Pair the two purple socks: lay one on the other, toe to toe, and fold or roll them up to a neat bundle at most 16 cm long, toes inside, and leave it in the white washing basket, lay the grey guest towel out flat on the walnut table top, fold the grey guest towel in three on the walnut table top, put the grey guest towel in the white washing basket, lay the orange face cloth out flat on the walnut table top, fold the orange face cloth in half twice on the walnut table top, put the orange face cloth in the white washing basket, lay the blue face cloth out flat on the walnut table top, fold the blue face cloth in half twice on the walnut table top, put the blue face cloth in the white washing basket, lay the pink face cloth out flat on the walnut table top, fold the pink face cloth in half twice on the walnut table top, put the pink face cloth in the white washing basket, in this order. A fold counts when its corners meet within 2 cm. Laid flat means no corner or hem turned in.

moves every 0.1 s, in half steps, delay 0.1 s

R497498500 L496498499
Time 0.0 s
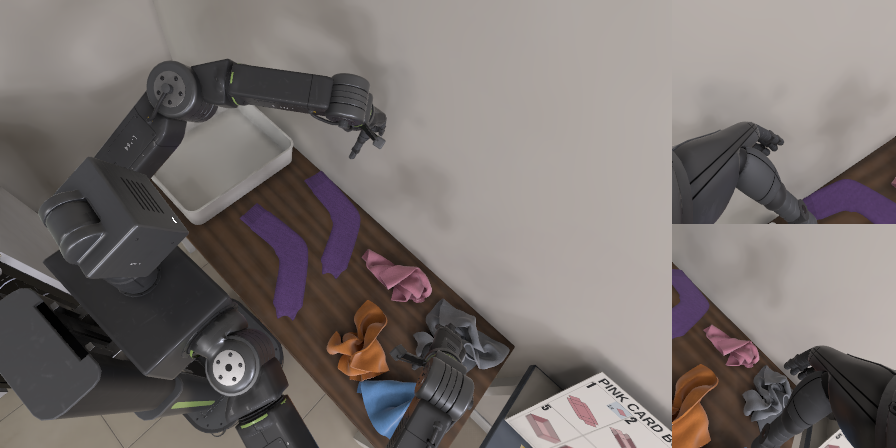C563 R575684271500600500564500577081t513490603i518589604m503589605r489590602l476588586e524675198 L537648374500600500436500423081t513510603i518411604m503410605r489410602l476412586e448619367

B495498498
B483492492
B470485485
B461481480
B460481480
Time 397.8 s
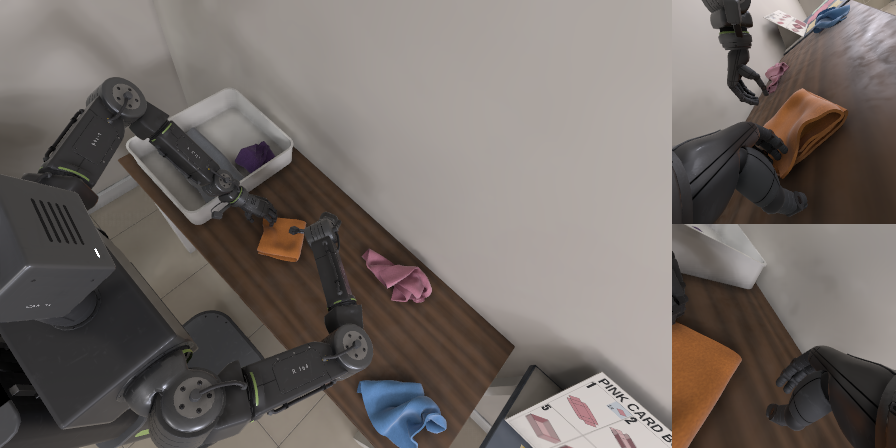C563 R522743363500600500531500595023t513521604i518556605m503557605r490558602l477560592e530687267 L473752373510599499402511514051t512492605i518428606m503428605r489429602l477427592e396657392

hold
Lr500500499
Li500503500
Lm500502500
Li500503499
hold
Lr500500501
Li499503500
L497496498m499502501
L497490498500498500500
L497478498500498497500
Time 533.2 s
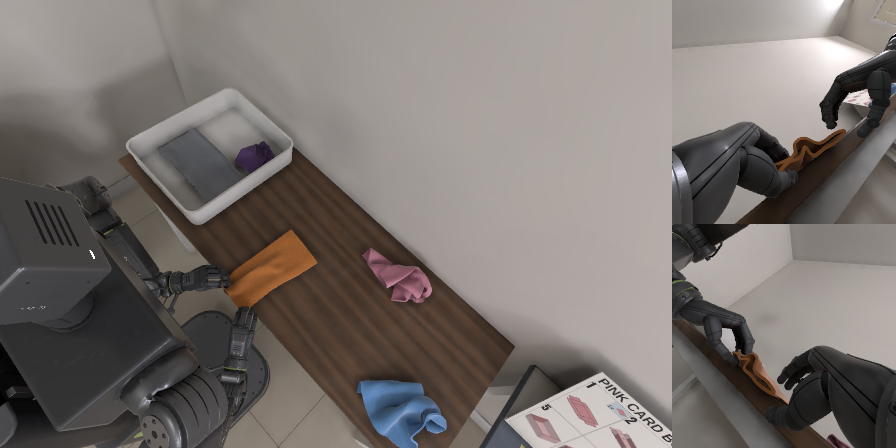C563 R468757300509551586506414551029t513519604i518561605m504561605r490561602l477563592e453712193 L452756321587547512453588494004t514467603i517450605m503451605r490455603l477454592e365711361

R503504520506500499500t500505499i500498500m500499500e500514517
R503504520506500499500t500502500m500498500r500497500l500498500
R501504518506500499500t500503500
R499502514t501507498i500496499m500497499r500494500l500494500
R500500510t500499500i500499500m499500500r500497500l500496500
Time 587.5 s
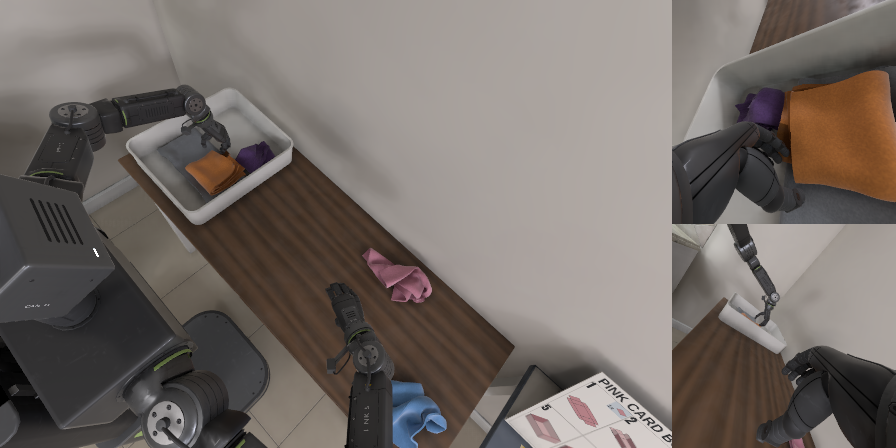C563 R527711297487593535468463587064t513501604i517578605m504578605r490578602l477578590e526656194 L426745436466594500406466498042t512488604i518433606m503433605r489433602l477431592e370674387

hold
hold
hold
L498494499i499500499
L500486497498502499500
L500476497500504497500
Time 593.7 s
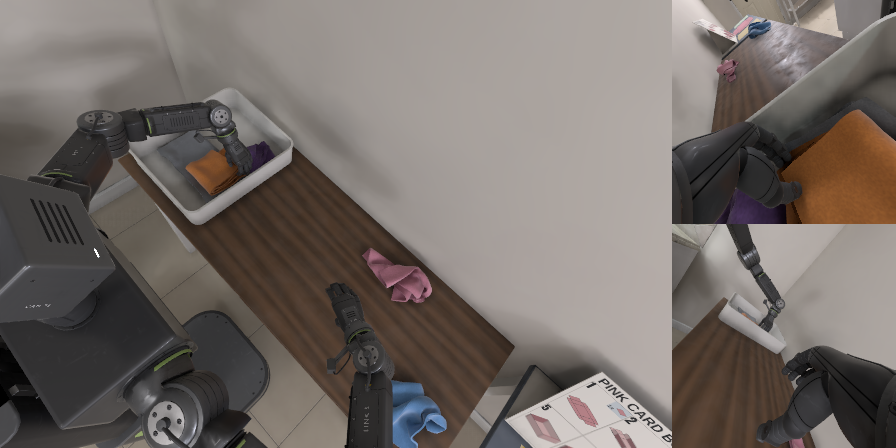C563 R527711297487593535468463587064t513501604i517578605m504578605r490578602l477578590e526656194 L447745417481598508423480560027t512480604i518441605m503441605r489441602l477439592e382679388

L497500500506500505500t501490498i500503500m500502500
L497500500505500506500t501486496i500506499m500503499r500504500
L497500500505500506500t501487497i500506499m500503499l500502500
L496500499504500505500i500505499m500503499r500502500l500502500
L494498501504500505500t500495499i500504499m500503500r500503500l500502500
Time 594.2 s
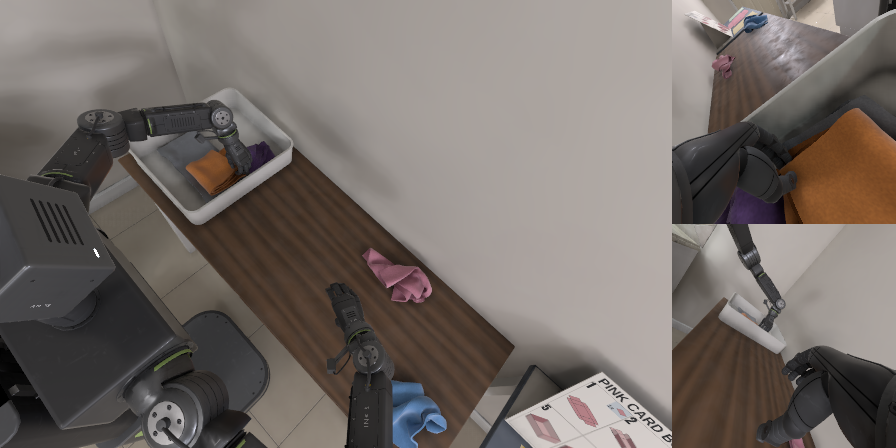C563 R527711297487593535468463587064t513501604i517578605m504578605r490578602l477578590e526656194 L447745418477597511423475559007t514466601i518447604m503445604r489446602l477445592e382678388

L493498502504500505500t500497499m500503500r500503500l500503500
L493498502504500505500t500497499i500503499m500503500r500503500
L496498502505500504500t500496499i499503500l500502500
L496498502505500504500m500502500l500502500
Lt500496499i500504500m500502500r500502500
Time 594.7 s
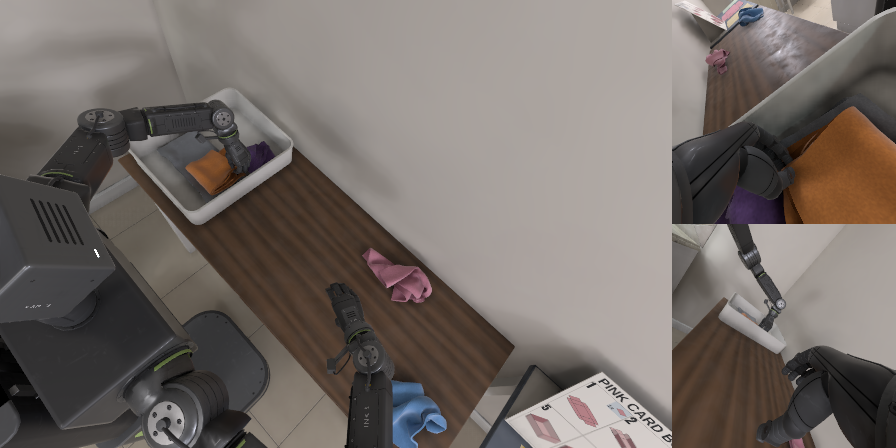C563 R527711297487593535468463587064t513501604i517578605m504578605r490578602l477578590e526656194 L446745419474595514425470559002t513463601i517450604m503448604r489450602l477449592e382678388

Lt501495499i500505499m500503500l500502500
L496498499500500503500r500502500l500502500
Lt500494498i500505498m500503499r500502500l500502500
Lt500493497i500506498m500503499r500502500l500502500
L498500499
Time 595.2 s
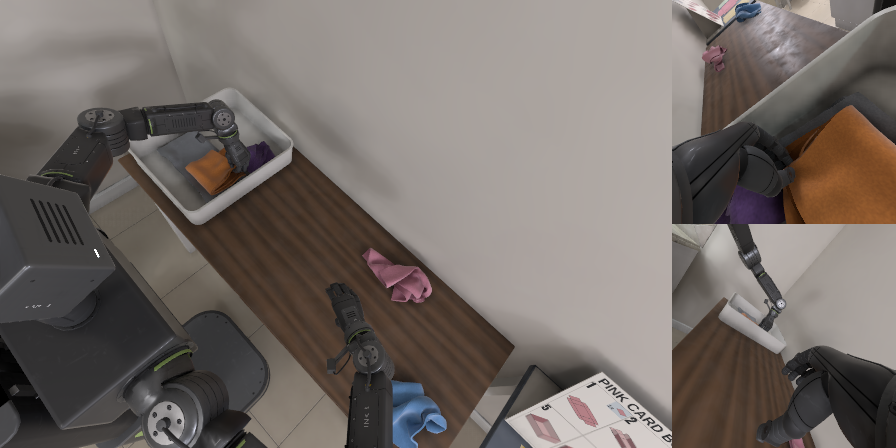C563 R527711297487593535468463587064t513501604i517578605m504578605r490578602l477578590e526656194 L445745419472595515425469558000t514463602i518451604m503450605r489454602l477452592e382678388

Lm500503499
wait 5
L500496497
L501494498
L502490497
L506488495
L508490493
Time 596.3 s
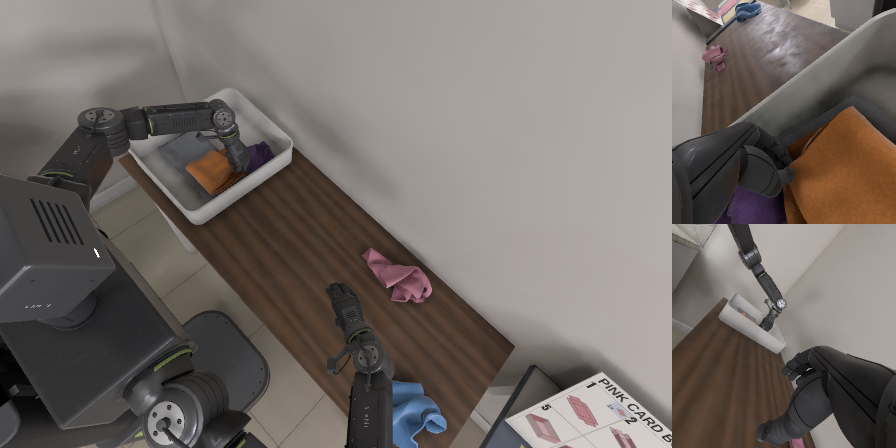C563 R527711297487593535468463587064t513501604i517578605m504578605r490578602l477578590e526656194 L446744418472595515425469558000t514463602i518451604m503450605r489454602l477452592e383677388

L509492492
L509496492500500497500e506494502
L512496491496500495500
L512498491495500494500
L513500492494500491500
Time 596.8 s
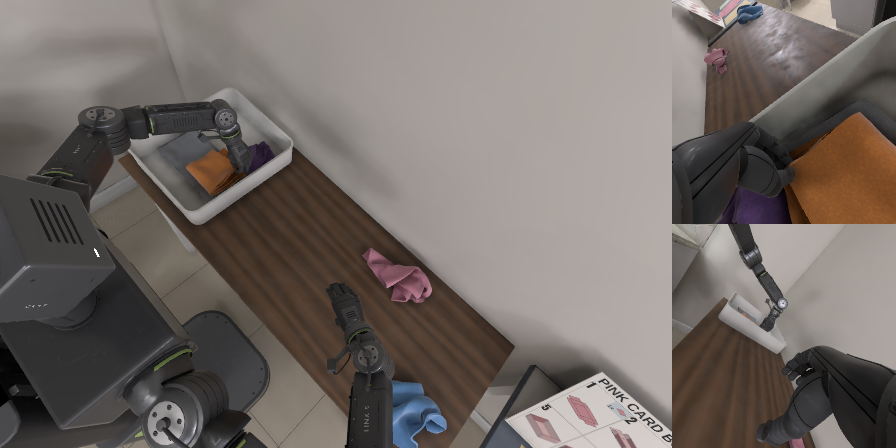C563 R527711297487593535468463587064t513501604i517578605m504578605r490578602l477578590e526655194 L449743417474596513424471559000t514463602i518451604m503450605r489454602l477452592e384676389

L509500494496500492500r500501500
L506500495496500495500
hold
hold
hold
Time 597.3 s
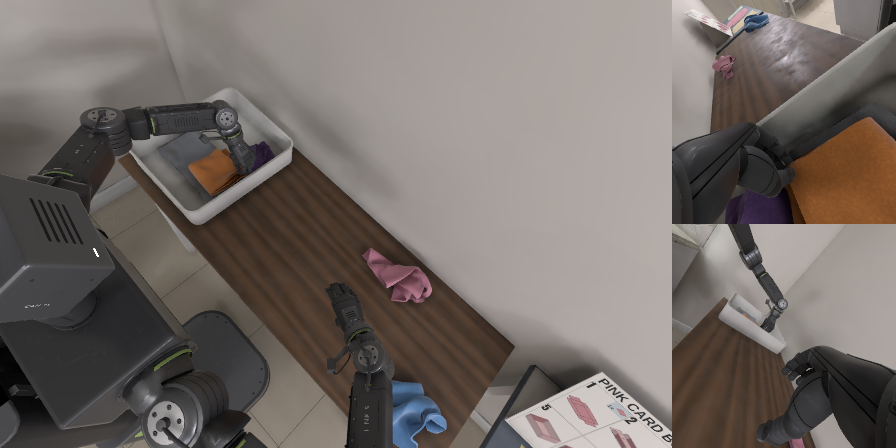C563 R527711297487593535468463587064t513501604i517578605m504578605r490578602l477578590e526655194 L450743416477597511424475560000t514463602i518451604m503450605r489455602l477452592e384677388

L498500499500500497500
L498500499496500495500
L501502498493500492500
L501504498493500490500
L501504498493500490500
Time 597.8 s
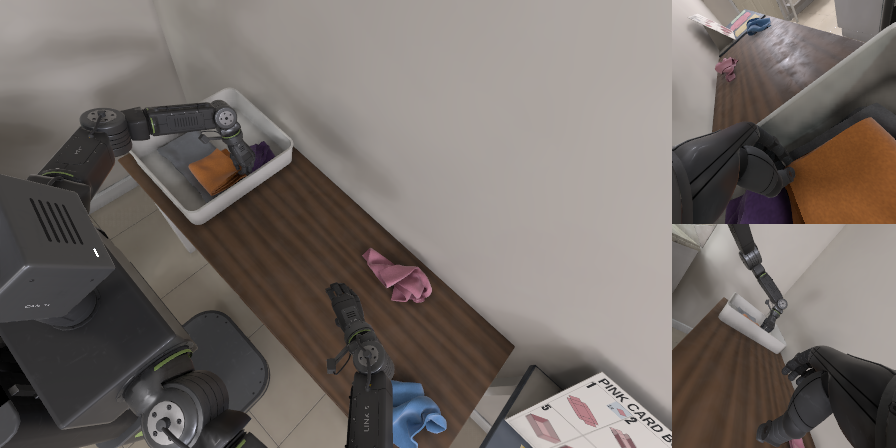C563 R527711297487593535468463587064t513501604i517578605m504578605r490578602l477578590e526655194 L451744416480598509423479560000t514463602i518451604m503450605r489455602l477452592e384678388

L500502500493500490500
L500502500493500492500
hold
L498498499498500496500
hold
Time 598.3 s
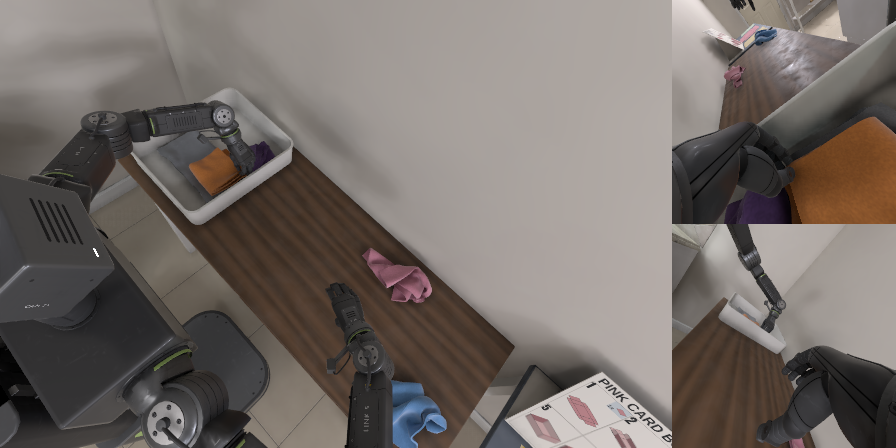C563 R527711297487593535468463587064t513501604i517578605m504578605r490578602l477578590e526655194 L451744416486599504422487561000t514463602i518451604m503450605r489455602l477452592e384679388

L497496500500500497500t500497499i500503499m500502499r500498500l500499500
L497496500498500499500t499505501i500499500m500499500r500494500l500495500
L497496500497500498500t499511503i500496501m500496501r500492500l500493500
L498494499496500495500t499511503i500496501
L500488497495500494500t500510502i500495501m500496501r500495500l500495500
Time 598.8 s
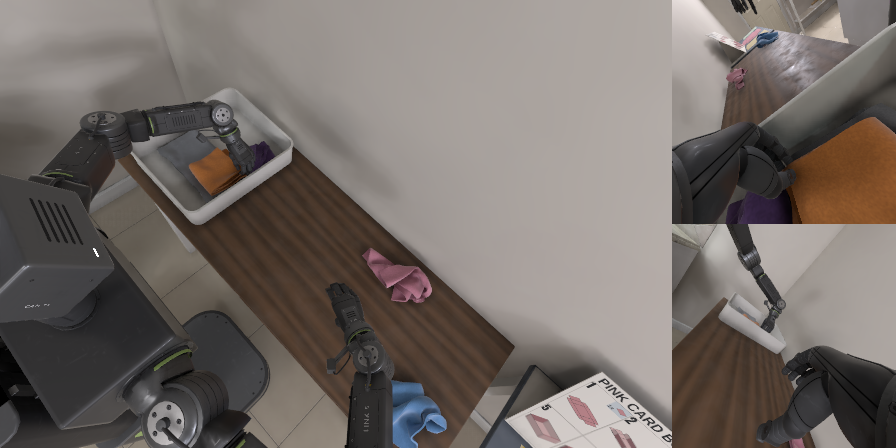C563 R527711297487593535468463587064t513501604i517578605m504578605r490578602l477578590e526655194 L451744416489599502422490561012t513472604i518448605m503447605r489447602l477446592e383679388

L500482497493500492500t500504500i500498500m500498500r500498500
L498476499493500492500t500504500i500497500m500497500r500496500l500496500
L499472502494498491500t500501500i500499500m500499500r500499500l500499500
L498468503496494492500t500503500i500497500m500497500r500497500l500497500
L495464504498488493500t500502500l500498500
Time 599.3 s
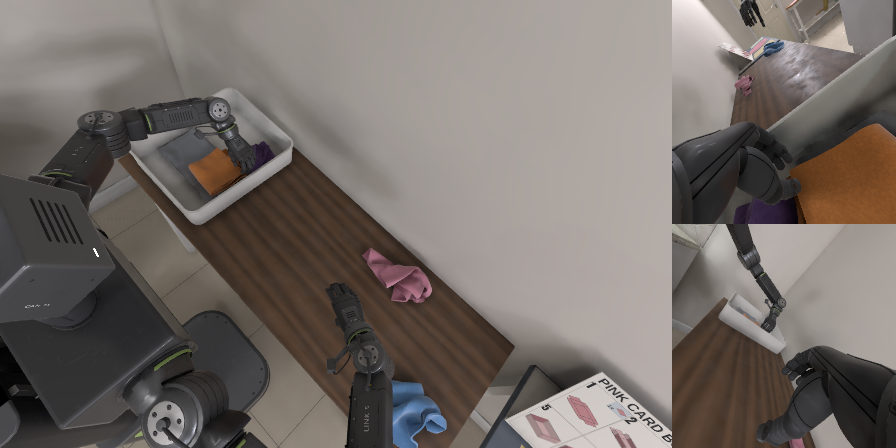C563 R527711297487593535468463587064t513501604i517578605m504578605r490578602l477578590e526655194 L451739416495600498420497560021t513478605i518444605m503444606r489443602l477442592e381678388

L494456505499480492500t500503500i500497500m500497500r500497500l500497500
L488452509499474492500
L487448510502468491500t500502500i500498500m500498500r500498500l500498500
L486448512502466491500t500502500
L488458509502470494500i500499500r500499500l500499500
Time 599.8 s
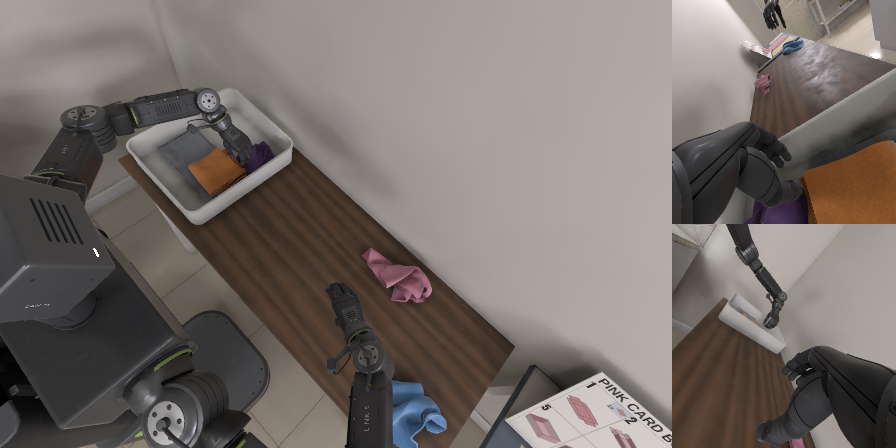C563 R527711297487593535468463587064t513501604i517578605m504578605r490578602l477578590e526655194 L450729418500600498411501546028t512481605i518441605m503440606r489440602l477438592e371674387

L492468507501478496500i500499500
L495482504
hold
L498498499
hold
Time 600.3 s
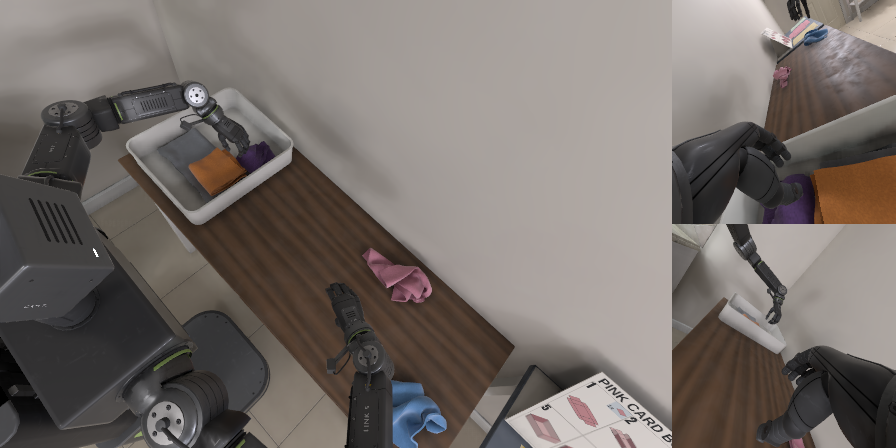C563 R527711297487593535468463587064t513501604i517578605m504578605r490578602l477578590e526655195 L449724419503600499406503534030t512482605i518439605m503440606r489439602l476438592e368672387

hold
L496506499500504500500t500502500i500499500m500498500r500498500l500498500
L492514501499508504500i500498500
L486528502498516506500t500505500i500495500m500495500r500495500l500495500
L482538504496522509500t500502500i500498500m500498500r500498500l500498500e532510507
L482544504496524509500t500505500i500495500m500495500r500495500l500495500
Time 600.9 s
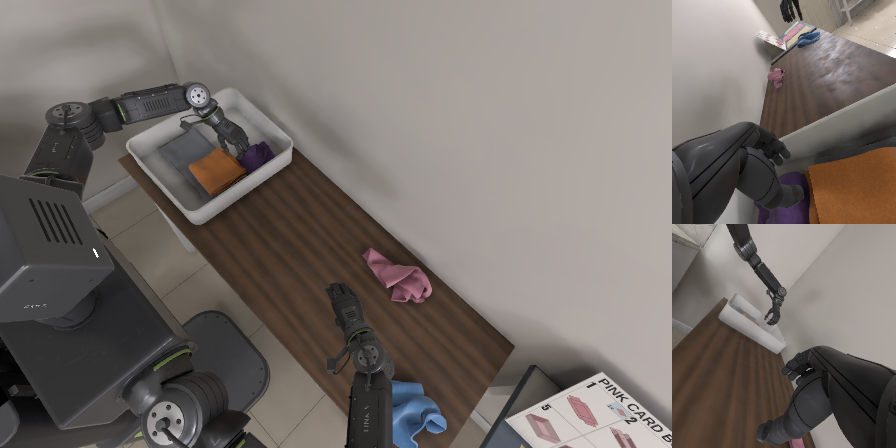C563 R527711297487593535468463587064t513501604i517578605m504578605r490578602l477578590e526655194 L447729420500600497409501542037t512485605i518436605m503436606r489435602l476434592e371674387

L485544504496524509500t500502500i500499500m500498500r500498500l500498500
L489544502498518506500t500504500i500496500m501496500r500496500l501496500
L493542500499514504500t501502500i500498500m501499500r500499500l501499500
L496538499t501503500i500497500m500498500r500498500l500498500
L498534499502506501500r500498500
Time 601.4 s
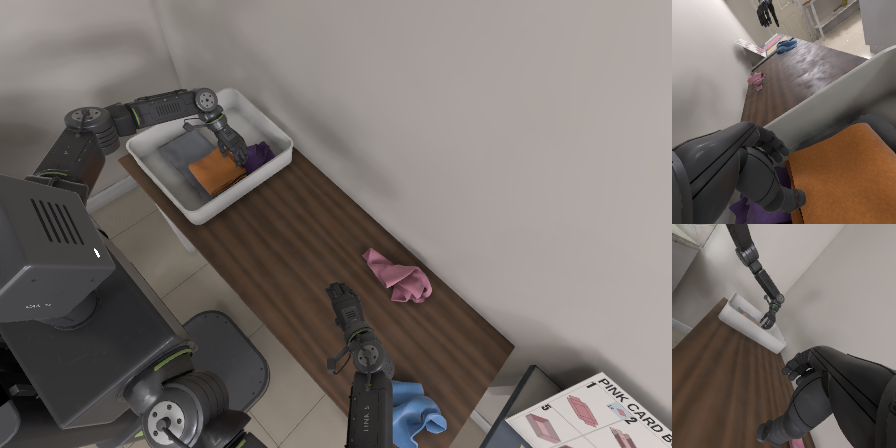C563 R527711297487593535468463587064t513501604i517578605m504578605r490578602l477578590e526656194 L444739421495600495416498554045t513489605i518432605m504432606r489432602l477430592e377678387

L500530500500504500500m500498500
L500526500t500501500
L501518498500502500500
L501512498
hold
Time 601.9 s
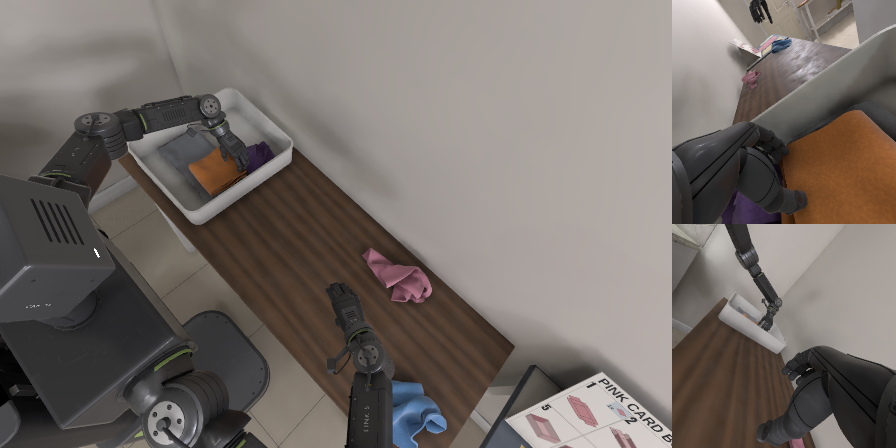C563 R527711297487593535468463587064t513501604i517578605m504578605r490578602l477578590e526656194 L445744421495600495417498556048t513491605i518431605m504430606r489430602l477429592e380680387

L498502499
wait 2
L498496499l500499500
L498492499t500501500i500499500r500499500
L498484499
L498476499m500499500
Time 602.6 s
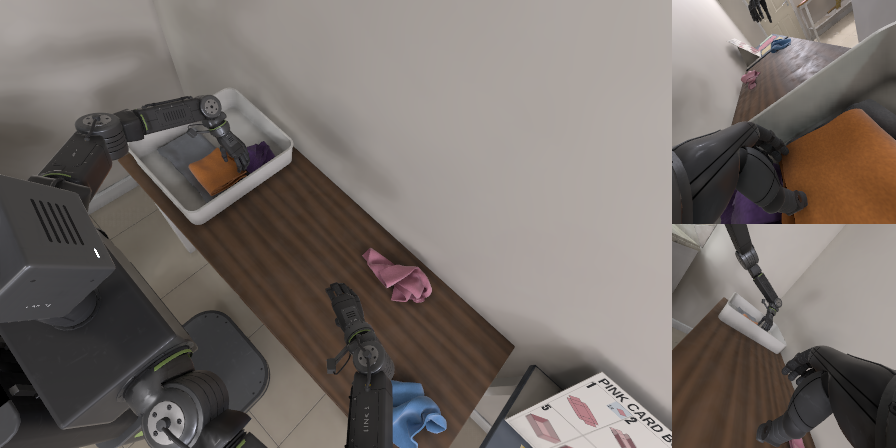C563 R527711297487593535468463587064t513501604i517578605m504578605r490578602l477578590e526656194 L445743421494600495417498556049t513492605i518430605m504430606r489429602l476428592e380680387

L498468499
L498464499
L500460497501498498500
L501458496500496497500
L500454493499490494500
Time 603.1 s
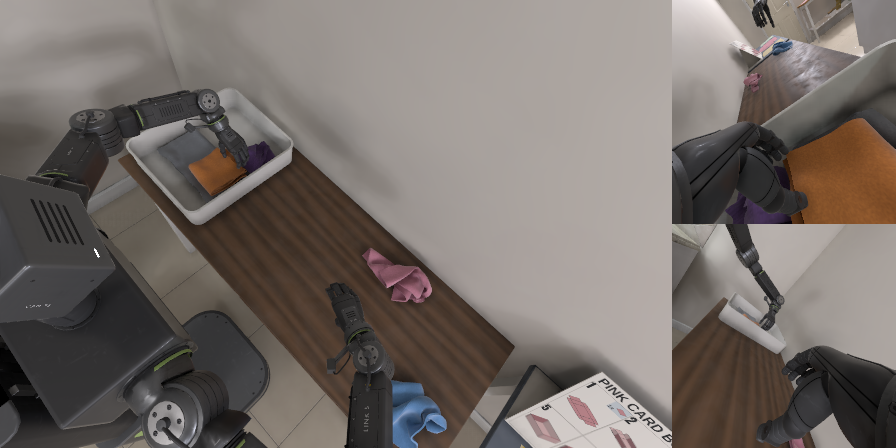C563 R527711297487593535468463587064t513501604i517578605m504578605r490578602l477578590e526656194 L445737421495600496417498555050t513492605i518430605m504429606r489429602l476428592e377677388

L503450490499484492500t500499500m500501500r500501500e467478500
L505448486498476489500i500501500e455474496
L508446483498470486500i499500500l500501500
L507442480499466482500t500495500i500503500m500502500r500501500
L507444480499464482500t500499500i500501500m500501500
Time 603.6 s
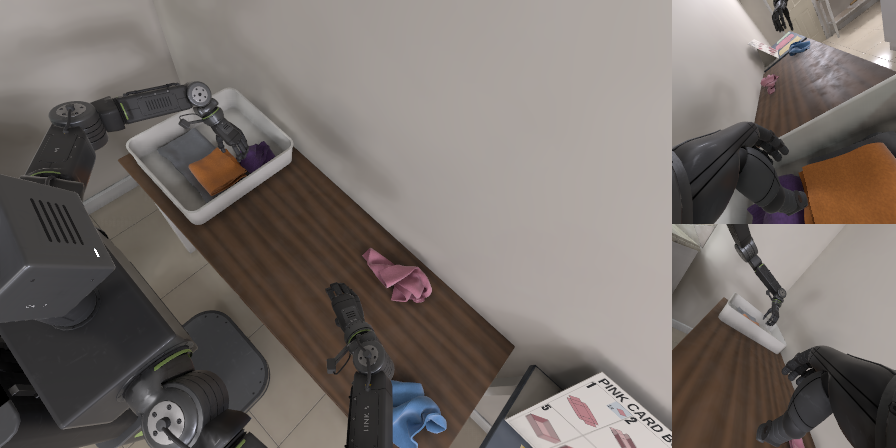C563 R527711297487593535468463587064t513501604i517578605m504578605r490578602l477578590e526656194 L447724418505600495408506539047t513490605i517431605m504431606r489430602l477429592e367672387

L506454482499470484500t500496500i500502500m500502500
L505466486500478487500t500501500i500499500m500500499
L502480491i500499500
Lm500499500
L500498497
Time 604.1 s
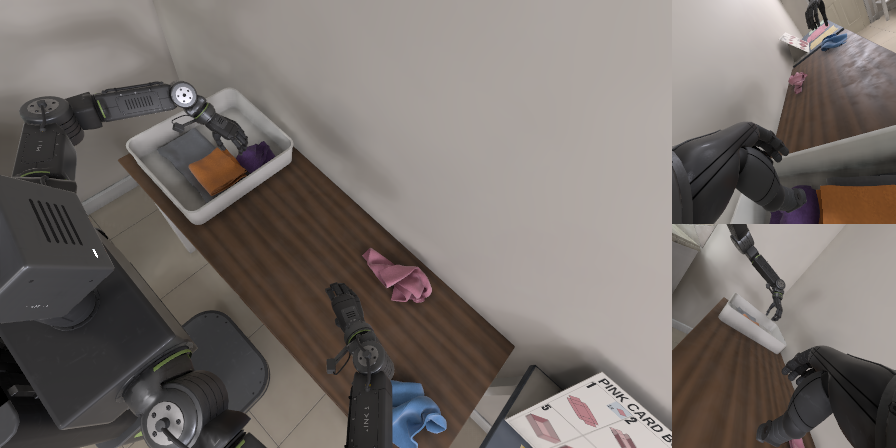C563 R527711297487593535468463587064t513501604i517578605m504578605r490578602l477578590e526656194 L448717415513599497404514524045t513489605i518431605m504432605r489431602l476429592e359669384

hold
Li500501500
R501498496i500499500m500499500r500499500
R507498488 L501496496497498500500
R517500475500502497500t500502500i500498500m500498500r500498500l500499500 L504494495496496502500
R532502454496506495500t500505500i500496500m500499500 L508490489489492504500
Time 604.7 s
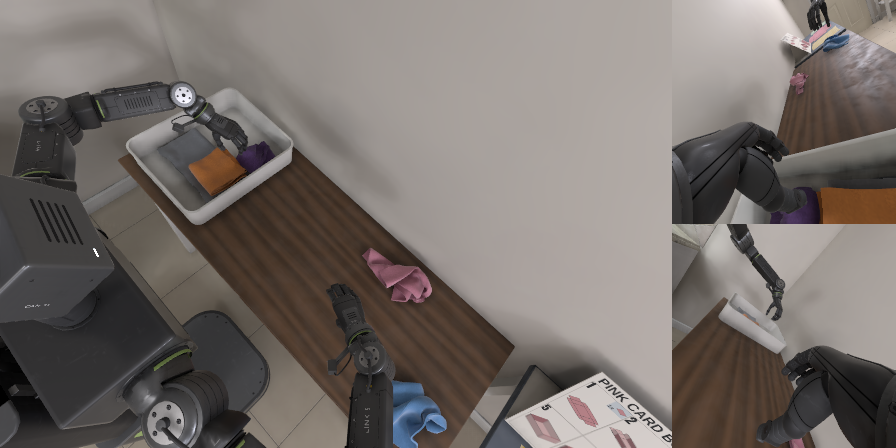C563 R529711296487593535469463587063t513501604i517577605m504577605r490577602l477578591e525656193 L449717415513599495404514523046t513490605i518432605m504431605r489431602l476429592e360669385

R548504433493508492500t500502500i500498500m500498500r500498500l500499501e466516459 L515486484484488505500
R559506419492508491500t500504500i500497500l499501500 L517482480479486504500
R564508413490508490500t500501500m500497500r500498500l499500500 L518480479478484506500
R564512413490508490500t500504500i500497500m500499500r500498500 L518482479476484505500
R564514413490510490500t500501500m500498500r500498500l500498500 L518484479476484505500
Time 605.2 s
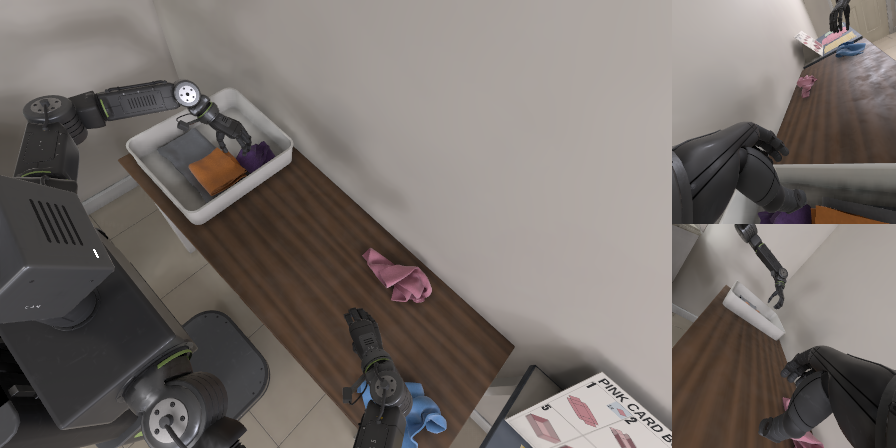C563 R542712279496595530472470591055t513506604i517572605m504574605r490574602l477575592e516660184 L452714411510598482401512510046t513490605i518432605m504431605r489431602l476429592e362669386

R564518413490508490500t500504500i500497500r500498500 L518488479475486503500
R562518411490508490500t500508500i500495500m500497500r500497500l500498500 L520488477475486503500
R561520413490508490500t499500500i501499500m499500500e480512487 L520492477475486503500
R561520413492508491500t500504500i500497500m500498500r500497500l500498500 L520492477476486502500
R560522415492508491500t500498500i500501500m500497500 L517496478476488502500
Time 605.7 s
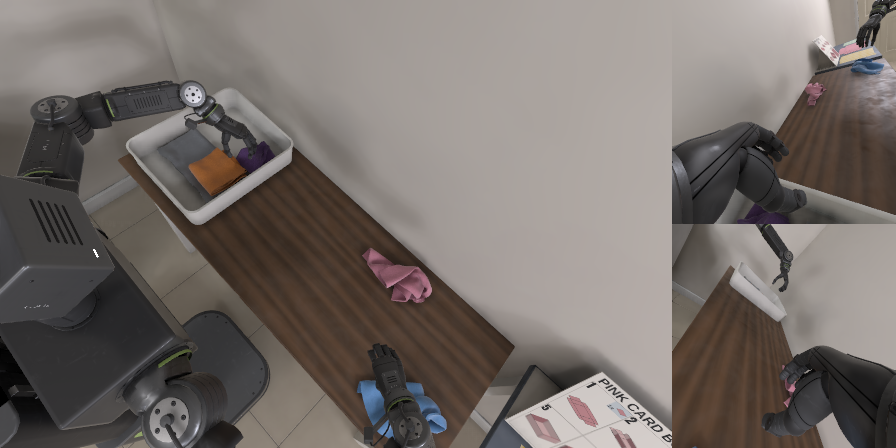C563 R556717260504597524476478594047t513511605i518568605m503572605r490571602l477572592e510662179 L457711406510593465401510497046t513490605i518432605m504431605r489431602l476429592e365669386

R558526413490508493500t500501500i500499500r500498500l500498500 L517496478474488501500l500501500
R555530414489508492500t500502500i500498500m500499500 L517498478474486501500
R555532414490508490500t500507499i500495500m500499500r500497500l500498500e500506500 L518496476473486499500m500501500r500501500
R554538415492508491500t500500499i500499500l500498500e506510505 L517498475473488499500
R554542415492508491500t500504500i500497500m500497500r500497500l500497500 L517498475473488499500t500499500
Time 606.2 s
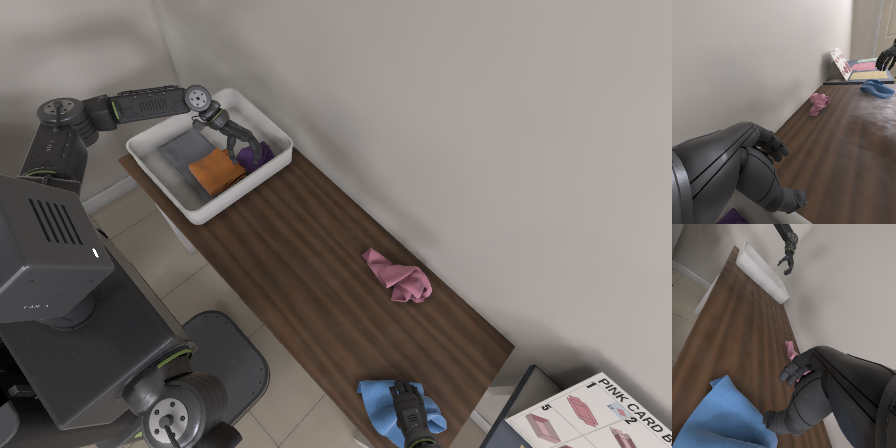C563 R569724240511598518481485597040t513515604i517565605m503569605r490567602l477569592e509663179 L462711400514584448401508486045t513490605i518432605m504432605r489431602l477430592e367671387

R554544415492506491500t500498500i500500501m500498500l500498500 L517498475473488499500t500500499
R554546415492506491500t500502500i500499500m500499500r499498500l500498500e532484521 L517500475473488499500t500499500i500501500
R552548419492506491500t500507500i500496500m500498500e541476529 L517500475474488498500
R545548424492506491500t500499501i500499500m500499500r500499500l500499500e543476533 L515500476475488496500
R536540439493506492500t500503500i500498500m500498500e539484532 L512500481480490497500
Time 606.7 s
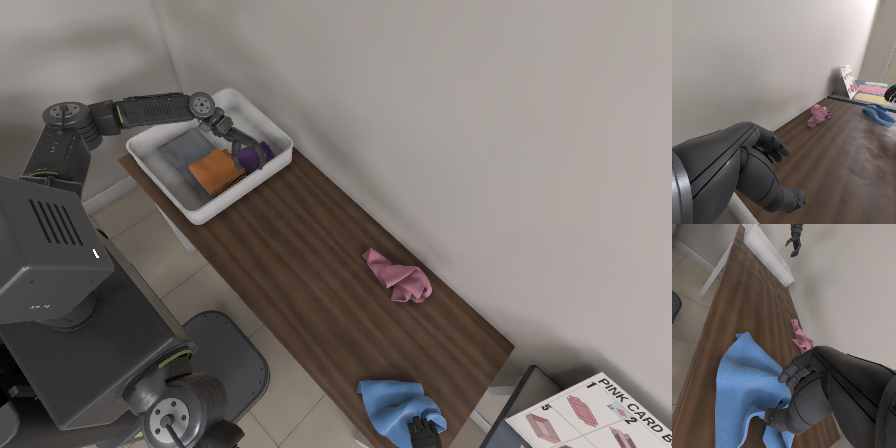C563 R581734222517598512485491598034t513518604i517562605m503566605r489565602l477566592e515660184 L466710394521572433403505475044t513489605i518432605m504432605r489431602l477430592e368674386

R525528457495504494500t500497500i500502500m500497500e528490526 L508500486486494499500
R514514478
Lt500501500
hold
R498498499
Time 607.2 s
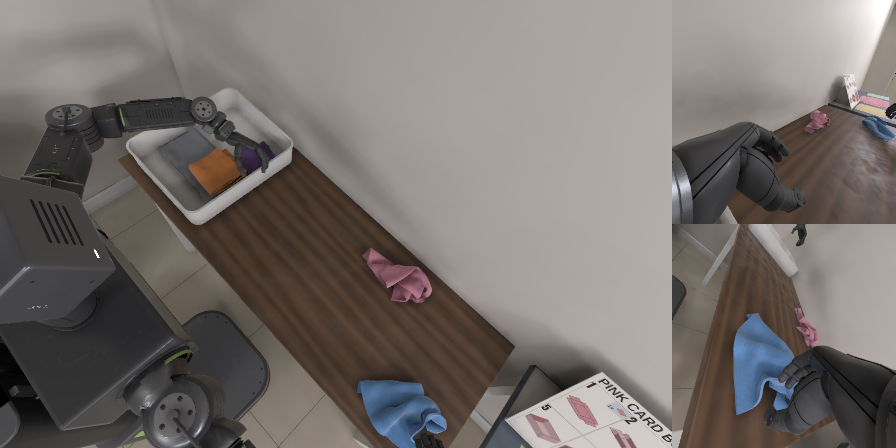C563 R585738216520598510486493599036t513515604i517564605m503563605r490565602l477566592e519659187 L468710392523567430404503472045t513489605i518433605m504432605r489431602l477430592e368675386

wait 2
R495502496500494500500
R495508494500486500500t500501500i500499500r500499500l500499500
R491516488498474499500t500501500
R491524486500464497500r500499500l500499500
R491528486500462497500m500499500e542516554
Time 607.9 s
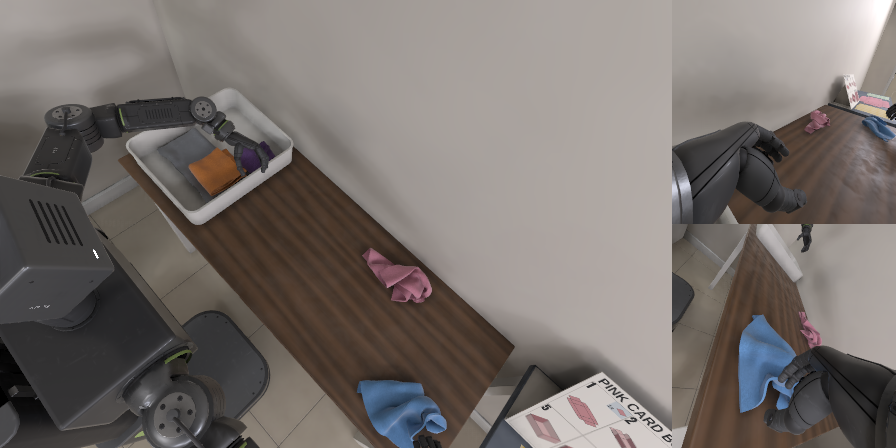C563 R584741215519598512473493596035t513516604i517563605m503563605r490564602l477565592e523659192 L467710392523567430404503472045t513489605i518433605m504432605r489431602l477430592e368675386

R494530488500466497500e536528552
R495532494500476497500
R495532496500486500500
R499532502
R501530506
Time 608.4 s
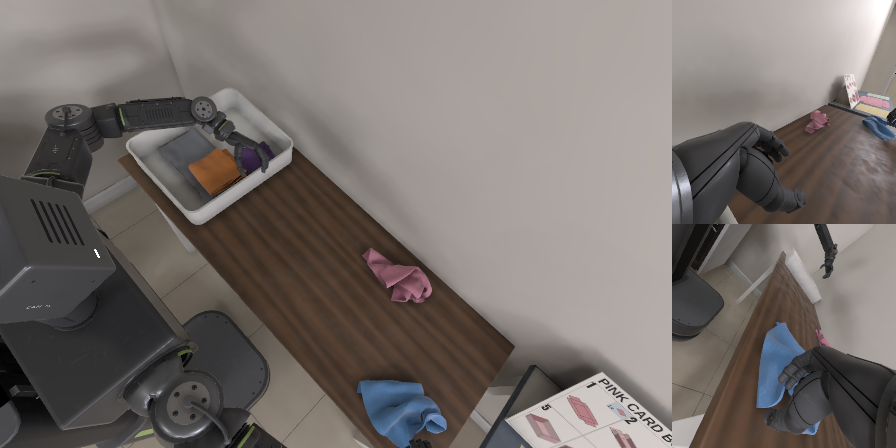C563 R583747213517597516457493590034t513516604i517563605m503562605r490563602l477565592e530665202 L468710392523567430404503472045t513489605i518433605m504432605r489431602l477430592e368675386

R503528510
R501526508e502530517
R501522508
R499518504
R500510503
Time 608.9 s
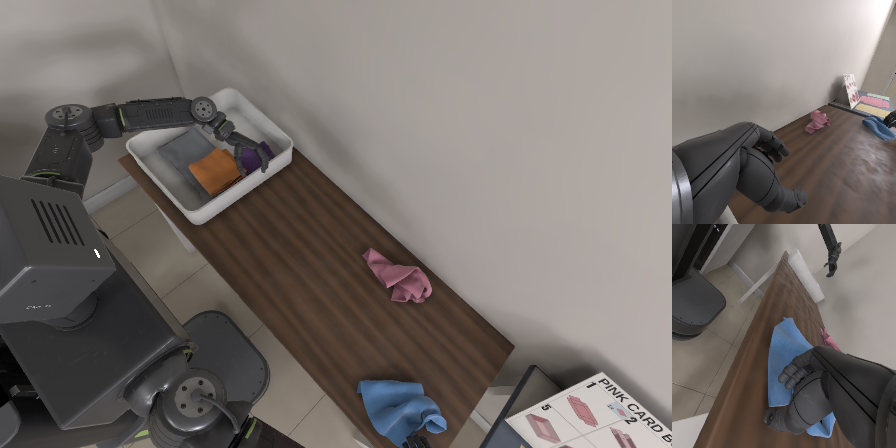C563 R584754215517597515456493590034t513516604i517563605m503562605r490563602l477565592e531672206 L467710392523567430404503472045t513489605i518433605m504432605r489431602l477430592e368675386

R499506502
hold
hold
hold
R500502500
R502502501499500502500i501500500
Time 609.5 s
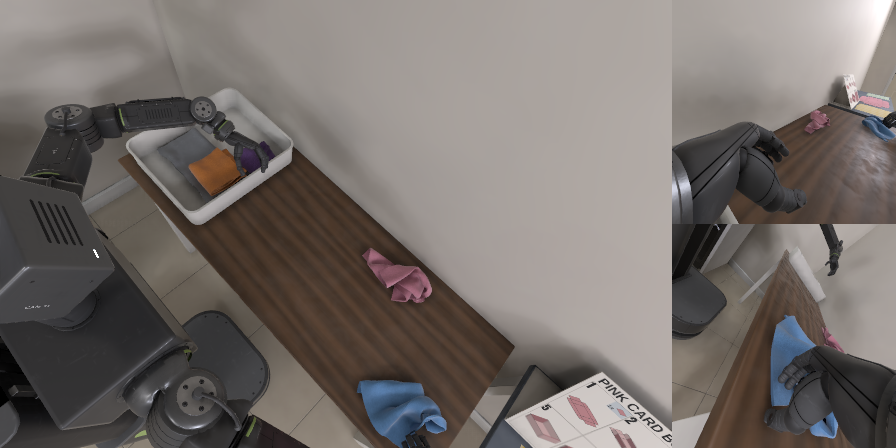C563 R584755215517597515456494590034t513516604i517563605m503562605r490563602l477565592e531673207 L467710392523567430404503472045t513489605i518433605m504432605r489431602l477430592e368675386

R500504503498500503500
R502506504496500505500i500499500
R502506504i500499500
R502506504i500500501r500498500l500498500
R502506504t500505500i500498500m500499500r500494500l500494500
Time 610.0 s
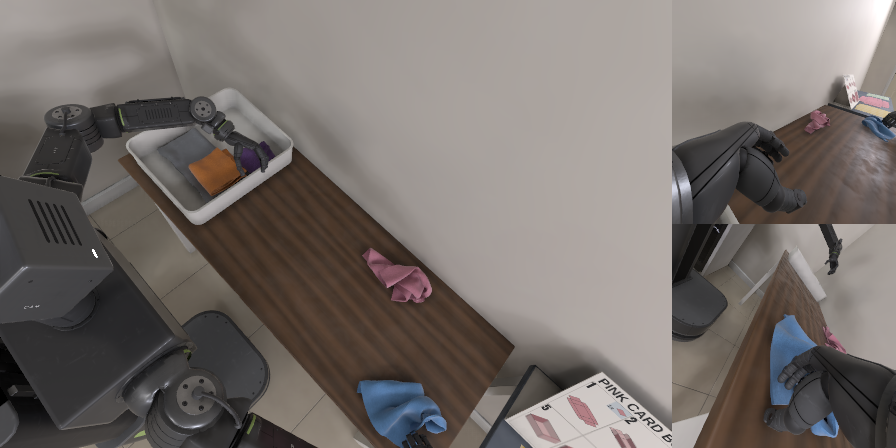C563 R584755216515598513457494590034t513516604i518562605m503562605r490563602l477565592e531675209 L467710392523567430404503472045t513489605i518433605m504432605r489431602l477430592e368675386

R501506506t500510498i499496499m500497499
R501506506t500515497i499493499m500496499r500496500l500496500
R498506506t500509498i500495499r500497500l500497500
R498504506498500499500t501508498i500494499m500496499r500497500l500497500
Rt501506499i500494500m500496500r500497500l500497500
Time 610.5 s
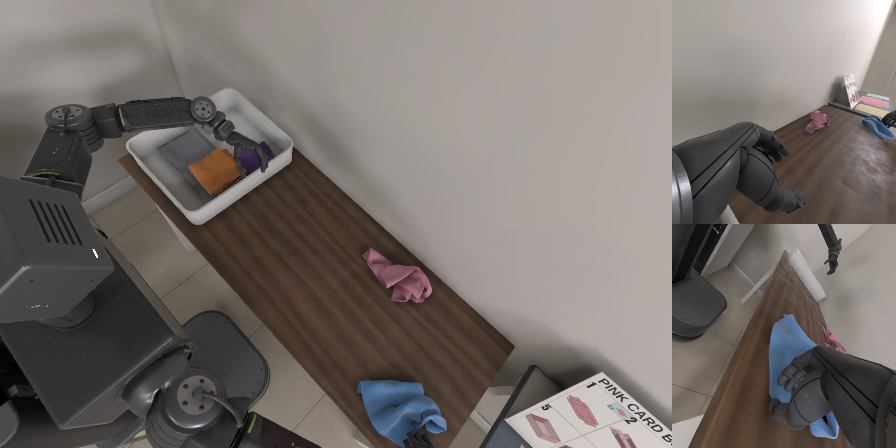C563 R584755217515598514456494590017t513528602i517557604m504558604r490556602l477558592e532675209 L467710393523567430404503472045t513489605i518433605m504432605r489431602l477430592e368675386

R498502503t501506499i500495500
R498502503t500504499i500496500m500497500r500498500l500498500
R496504505t500504499i500495499m500497500r500497500l500497500
R496504505i500496499r500497500l500497500
R494502505t500503500i500496500m500497500r500497500l500497500
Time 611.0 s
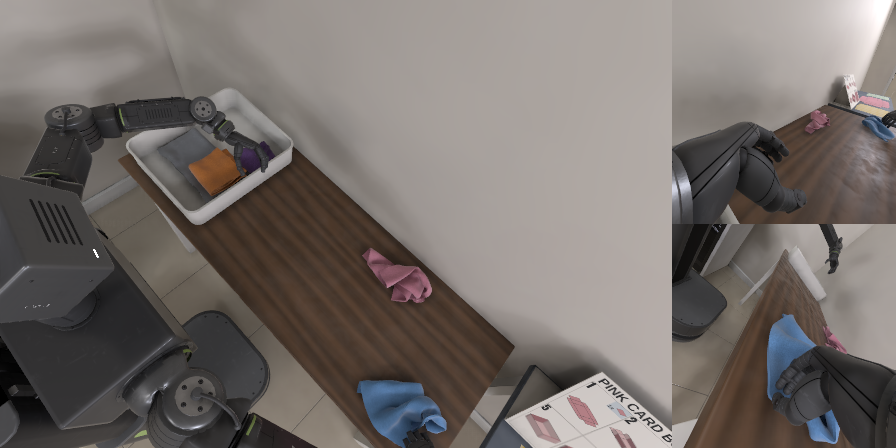C563 R584755218515598513456494590004t514535601i517551604m504553604r490552602l477554592e532672208 L467710392523567430404503472045t513489605i518433605m504432605r489431602l477430592e368675386

R492502504t500503500i500497500l500497500
R492502504m500498500r500498500
R492502504t500504499i500497500m500497500r500498500l500497500
R493500502r500498500
R493500502i500498500r500498500l501498500
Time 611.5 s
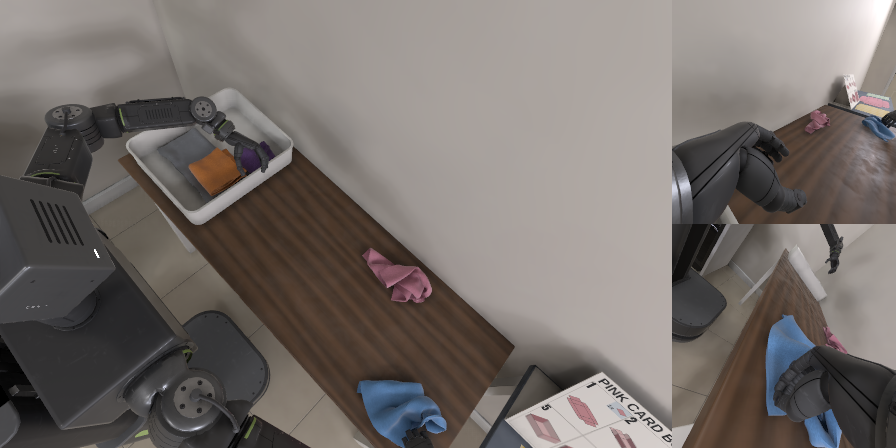C563 R583755219515598513457495590000t513537601i517546603m504549604r490548602l476549592e531670206 L467710392523567430404503472045t513489605i518433605m504432605r489431602l477430592e368675386

Rt501505499i500498500m500498500r500498500l501498500
Rt501505498r500498500
Rt501506498i500497499r500498500l500498500
Rm500498500
hold
Rt501506498i500496499r500499500l500499500
Rm500499499
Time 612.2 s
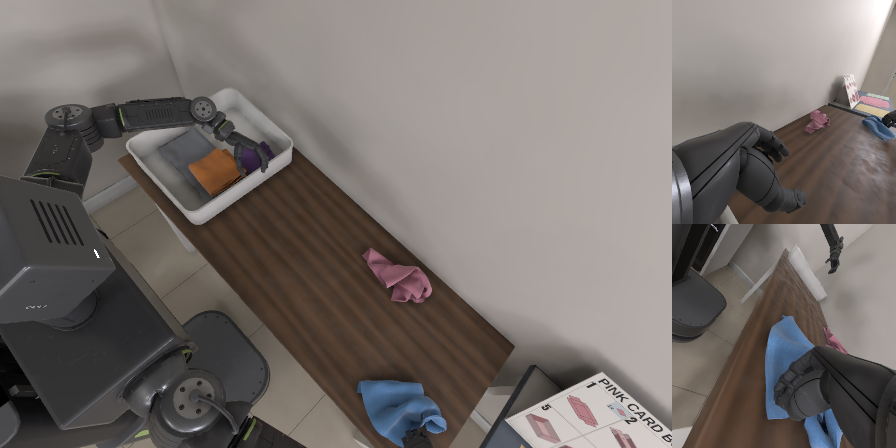C563 R583755220515598513457495590000t513538602i517545604m504545604r490543602l477545592e531669205 L467710392523567430404503472045t513489605i518433605m504432605r489431602l477430592e368675386

Rl500499500
Rt501507498i500496499r500499500l500499500
Rt501507497m500499500
hold
Ri500495499
Rr500499500l500499500
hold
R496502499496500499500t501508497m500498499
R497500498491500498500
R497496498485502494500t501504499i500497499m500499500r500501500l500501500
R497494498482504491500t501496501i500502500m500504501r499506500l499505500
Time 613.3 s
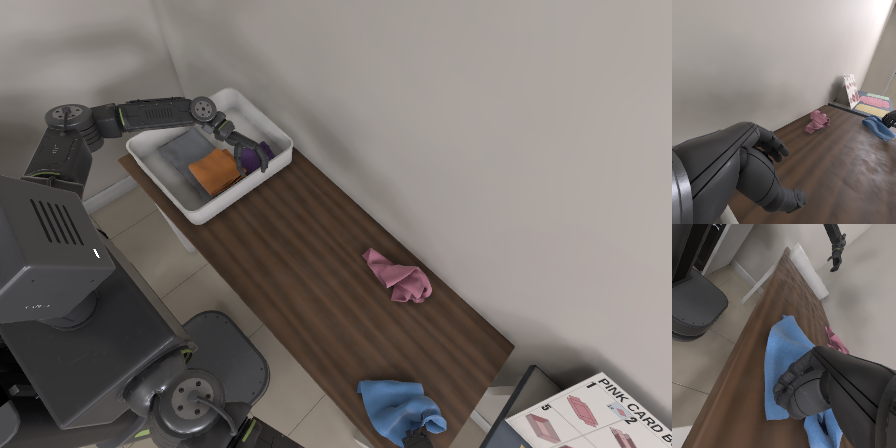C563 R583754220516598509457499590000t512538602i518545605m503544604r490542602l477544592e531667203 L467710392523567430404503472045t513489605i518433605m504432605r489431602l477430592e368675386

R498492499482506491500t500491502i500505500m500506501r500507500l500506500
R501492498488506493500i500504501m500505501r500506500l500505500
R502494497494506498500t500491502i500508501m500506501r500507500l501506500
R504496495500508500500t500495501i500504501m500503501r500504500l500505500
R505498496503510502500t500493500i500506500m500506500r500507500l500507500
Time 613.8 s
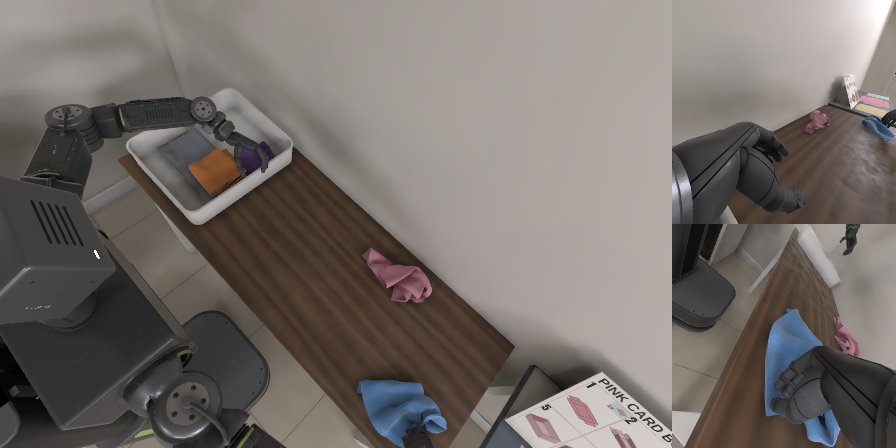C563 R584753219520598499461509592013t513527605i518553606m503552605r490552602l477553592e529663199 L467710392523567430404503472045t513489605i518433605m504432605r489431602l477430592e368675386

R506500495506510505500t500498500i500501500m500501500r500502500l500503500
R505500494508510506500t500494500i500505500m500506500r500506500l500506500
R505498494508510506500t500498500i500502500m500502500r500501500l500502500
R505498494508510506500t500493500i500507500m500507500r500506500l500507500
R504498495509508504500t500498500i500502500m500501500r500501500l500501500
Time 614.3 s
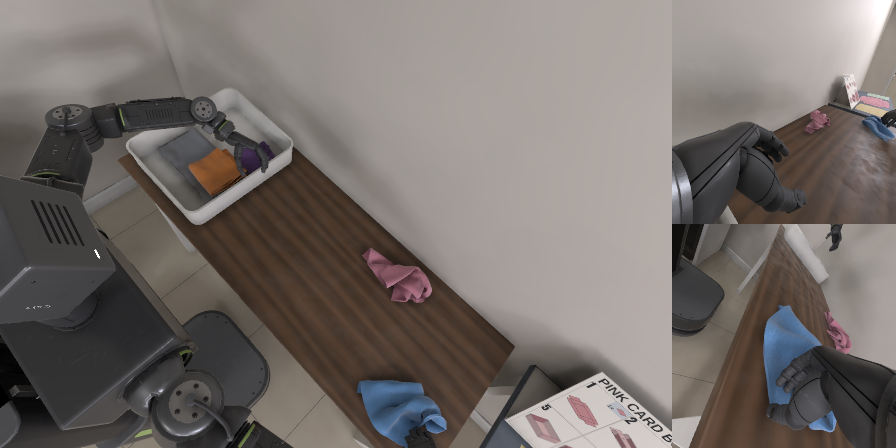C563 R585753217515599504469501595027t512520605i518560606m503559605r490560602l477562592e530665202 L468710392523567430404503472045t513489605i518433605m504432605r489431602l477430592e368675386

R502498497508508503500t500494500i500505500m500505500r500505500l500505500
R500500497508508503500t500498500i500501500m500501500r500502500l500501500
R500502497506506502500t500497500i500503500m500504500r500504500l500504500
R498506499506506502500t500498500m500502500r500502500
R500508500504504501500
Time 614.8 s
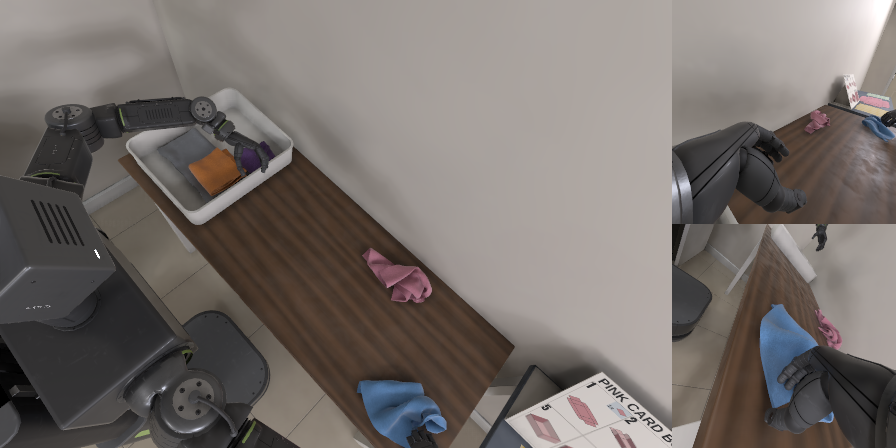C563 R586754217513599508474495597035t512516605i518563606m503563605r489564602l477566592e530668204 L467710392523567430404503472045t513489605i518433605m504432605r489431602l477430592e368675386

R499510502504504501500
R499508502
R500508500503502500500i500501500
Rt501500500
hold
